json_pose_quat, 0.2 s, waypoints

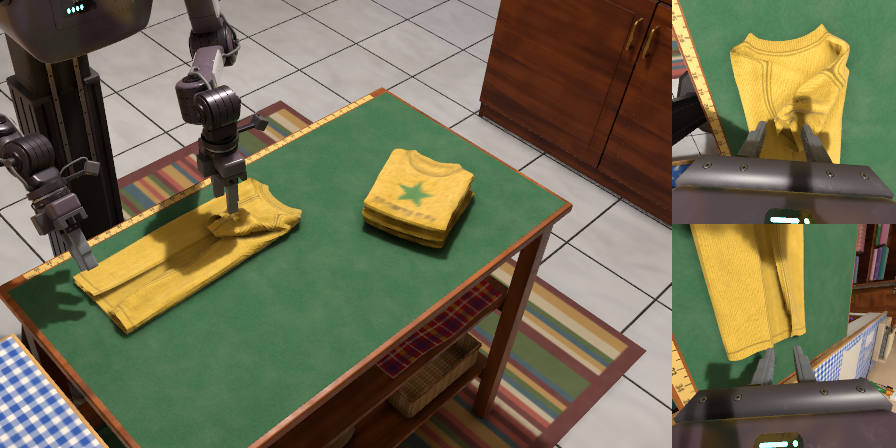R 375 -223 76, 66 0 -75, 75 0 66, 26. L 387 74 62, 7 -2 -100, 98 -20 7, 50. Base. Camera 1338 -623 1121, -49 53 -69, 69 72 6
{"right": {"position": [0.375, -0.223, 0.076], "rotation": [0.250, 0.659, 0.663, 0.252], "gripper": 0.026}, "left": {"position": [0.387, 0.074, 0.062], "rotation": [0.028, 0.774, 0.632, 0.022], "gripper": 0.050}, "base": [0.000, 0.000, 0.000]}

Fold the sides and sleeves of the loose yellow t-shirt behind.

{"right": {"position": [0.375, -0.222, 0.076], "rotation": [0.251, 0.659, 0.663, 0.252]}, "left": {"position": [0.388, 0.075, 0.049], "rotation": [0.023, 0.785, 0.619, 0.018]}}
